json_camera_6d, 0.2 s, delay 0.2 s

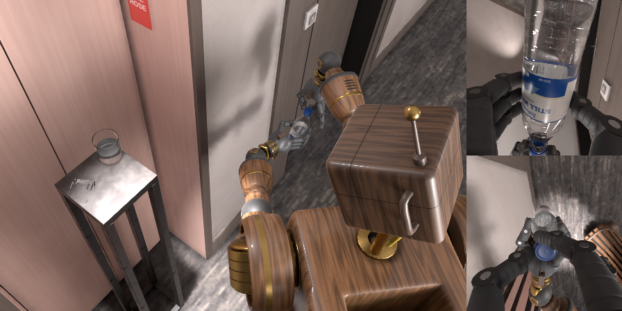R 275 -168 1596, -15 56 81, 74 61 -29, 25, tips 0 -20 144, 23 -4 142, 0 23 147, -23 77 145. L 259 -104 1687, 76 -49 43, -64 -67 37, 50, tips 0 36 145, 23 -31 147, 0 -32 147, -23 -33 146. Camera 2295, 2 -61 -79
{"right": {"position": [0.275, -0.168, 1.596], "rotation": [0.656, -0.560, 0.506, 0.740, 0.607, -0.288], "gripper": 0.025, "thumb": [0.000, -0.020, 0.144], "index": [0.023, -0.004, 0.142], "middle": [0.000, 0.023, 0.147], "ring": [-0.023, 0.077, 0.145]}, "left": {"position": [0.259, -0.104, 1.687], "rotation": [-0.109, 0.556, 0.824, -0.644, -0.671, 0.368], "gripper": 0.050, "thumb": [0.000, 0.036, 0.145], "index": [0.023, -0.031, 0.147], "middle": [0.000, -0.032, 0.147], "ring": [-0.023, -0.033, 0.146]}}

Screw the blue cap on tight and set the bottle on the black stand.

{"right": {"position": [0.274, -0.168, 1.595], "rotation": [0.661, -0.557, 0.502, 0.736, 0.611, -0.291], "gripper": 0.010, "thumb": [0.000, -0.009, 0.139], "index": [0.023, -0.008, 0.140], "middle": [0.000, 0.009, 0.142], "ring": [-0.023, 0.077, 0.145]}, "left": {"position": [0.259, -0.105, 1.687], "rotation": [-0.109, 0.562, 0.820, -0.651, -0.663, 0.369], "gripper": 0.035, "thumb": [0.000, 0.013, 0.139], "index": [0.023, -0.019, 0.144], "middle": [0.000, -0.019, 0.144], "ring": [-0.023, -0.021, 0.144]}}
